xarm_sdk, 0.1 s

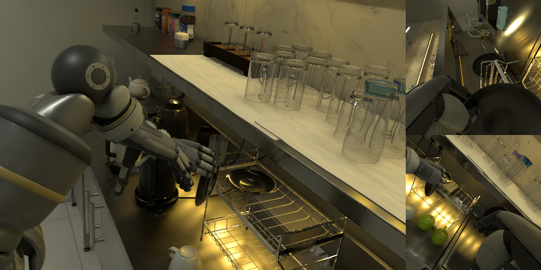R 454 -377 1330, 0 0 -100, 100 0 0, 81, tips 13 -10 103, 18 89 104, 3 90 105, -11 90 102, -24 88 86. L 660 -185 1216, 83 13 -54, -26 95 -17, 0, tips 15 -42 99, 17 -53 105, 4 -52 105, -10 -49 103, -23 -49 92. Camera 284 -833 1628, 44 81 -39, 89 -44 10
right.set_servo_cartesian([453.7, -376.7, 1329.5, -179.9, 0.0, 89.9])
right.set_gripper_position(850)
right.move_thumb(12.5, -10.3, 103.3)
right.move_index(17.8, 89.0, 104.3)
right.move_middle(3.3, 89.6, 105.3)
right.move_ring(-10.6, 89.9, 102.2)
right.move_little(-23.7, 87.8, 85.8)
left.set_servo_cartesian([659.5, -184.6, 1215.5, -162.8, 55.5, -150.7])
left.set_gripper_position(0)
left.move_thumb(15.2, -42.3, 98.8)
left.move_index(16.8, -52.7, 105.5)
left.move_middle(4.0, -51.7, 105.0)
left.move_ring(-10.1, -48.8, 103.1)
left.move_little(-22.8, -48.9, 91.7)

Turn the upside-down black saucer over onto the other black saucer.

right.set_servo_cartesian([453.1, -376.6, 1330.1, -180.0, 0.0, 89.9])
left.set_servo_cartesian([664.0, -169.4, 1213.2, -187.3, 55.1, -179.5])
left.move_thumb(15.9, -67.2, 80.8)
left.move_index(16.0, -27.0, 93.0)
left.move_middle(4.2, -41.1, 99.8)
left.move_ring(-9.7, -46.1, 102.2)
left.move_little(-22.9, -48.8, 91.7)
